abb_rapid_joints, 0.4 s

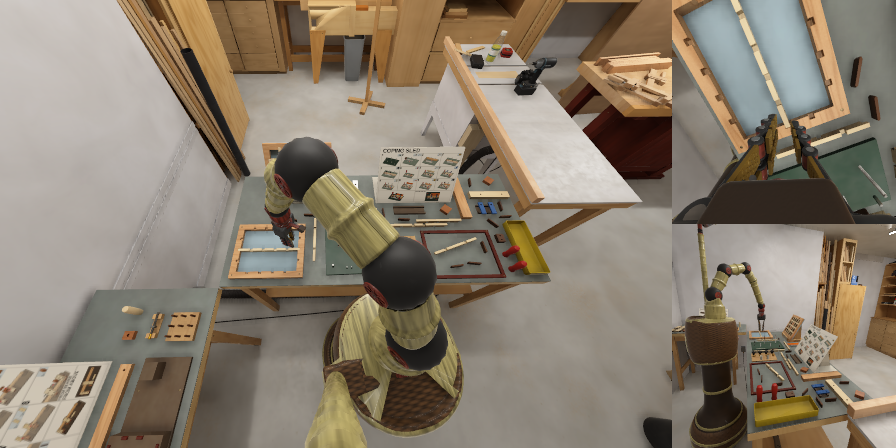R joints -30 29 36 88 1 27 -30, 515 286 966, 0 1 -100, 86 -52 -1, 21. Torso joints 410. Base. Camera 44 182 1884, 48 -11 -87, -22 -98 0
MoveAbsJ [-30.2,29.1,35.6,88.1,1.2,26.7,-29.7], vmax, fine, tool0;
g_MoveTo 21.4;
Set_torso [410.3];
Set_base [0.0,0.0,0.0];

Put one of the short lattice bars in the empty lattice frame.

MoveAbsJ [-21.4,20.7,38.4,97.4,0.1,23.0,-20.0], vmax, fine, tool0;
Set_base [-0.1,0.0,0.0];
